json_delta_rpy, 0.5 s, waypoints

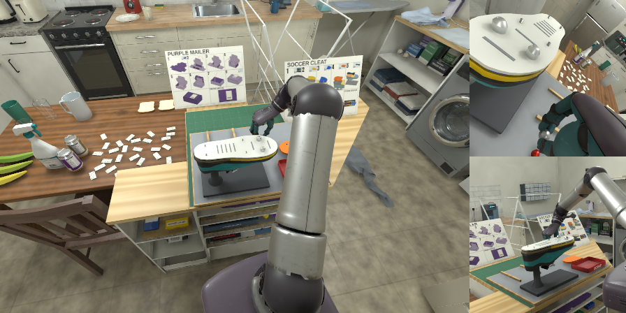R 595 -178 138, -1 1 -100, 14 99 1, 10, tips 14 33 124, 23 56 125, 7 60 126, -10 43 56, -22 42 51. Base. Camera 17 128 754, 62 -20 -76, -31 -95 0

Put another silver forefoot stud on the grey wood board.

{"arm": {"position": {"x": 2.2, "y": -3.5, "z": -108.5}, "rotation": {"roll": -0.1, "pitch": -0.4, "yaw": -3.6}, "grip": 0.00, "thumb": {"thumb_x": 1.4, "thumb_y": 11.2, "thumb_z": -3.1}, "index": {"index_x": -1.1, "index_y": -4.3, "index_z": -1.6}, "middle": {"middle_x": -0.7, "middle_y": -7.4, "middle_z": -3.3}, "ring": {"ring_x": -0.1, "ring_y": 0.3, "ring_z": -0.3}, "little": {"little_x": 0.7, "little_y": -0.8, "little_z": 0.6}}, "base": {"forward": 0.0, "left": -0.1, "turn_left": 0.0}}
